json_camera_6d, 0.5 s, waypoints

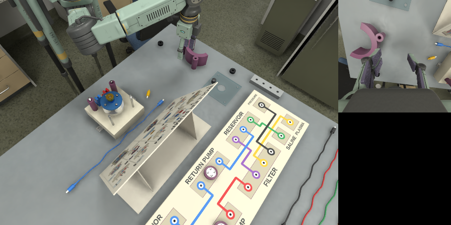R 64 -257 877, -3 50 87, -48 75 -45, 66. Base. Camera 783, 3 -47 -88
{"arm": {"position": [0.064, -0.257, 0.877], "rotation": [0.875, 0.433, -0.216, -0.483, 0.752, -0.449], "gripper": 0.066}, "base": [0.000, 0.000, 0.000]}

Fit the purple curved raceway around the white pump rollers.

{"arm": {"position": [0.122, -0.273, 0.915], "rotation": [0.955, 0.274, -0.118, -0.297, 0.839, -0.457], "gripper": 0.066}, "base": [0.000, 0.000, 0.000]}
